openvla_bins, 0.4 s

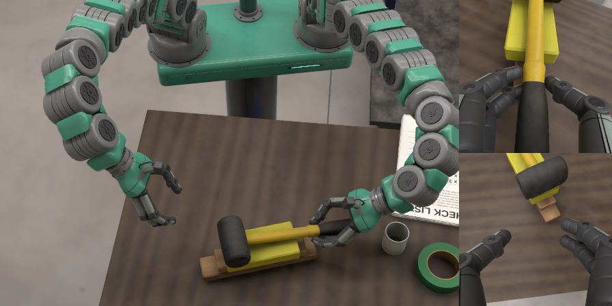R -122 106 1533, 59 56 58, -22 80 -56, 60, tips 0 -39 145, 12 38 146, -12 38 146. L 194 168 1612, -78 42 47, -17 -86 48, 19, tips 0 19 145, 12 -23 146, -12 -13 146. Camera 1499, -4 -58 -82

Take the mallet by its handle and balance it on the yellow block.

128 128 128 128 128 128 122 128 128 128 128 128 128 128 128 128 128 128 128 128 128 128 87 128 134 128 128 124 128 128 117 128
